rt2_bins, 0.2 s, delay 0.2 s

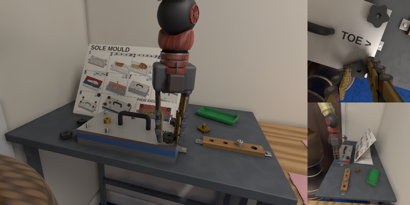R 439 -209 78, 0 0 -100, 29 -96 0, 33. Camera 17 -252 320, 92 19 -35, 21 -98 3

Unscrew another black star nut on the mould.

0 128 128 128 128 128 213 210
